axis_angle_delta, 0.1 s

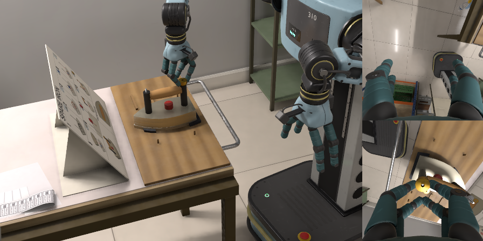R 453 -184 151, 0 0 -100, 98 22 0, 19, tips 18 -17 131, 19 18 131, -19 5 127, -19 -6 127. L 412 410 277, 0 0 -100, 0 -100 0, 112, tips 19 66 131, 19 -66 131, -19 -66 131, -19 66 131. Base. Camera 1034 1129 1057, -32 -73 -60, -90 44 -6

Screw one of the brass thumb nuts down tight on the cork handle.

right position: -1.3 0.1 0.1; rotation: 0.00 0.00 -1.00 41.0; gripper: 0.4; thumb: 0.0 2.1 -0.9; index: 0.0 -3.1 -1.6; middle: 0.0 -1.7 -1.1; ring: 0.0 1.7 -1.0
left position: 0.0 0.0 0.0
base: 0.0 0.0 0.0
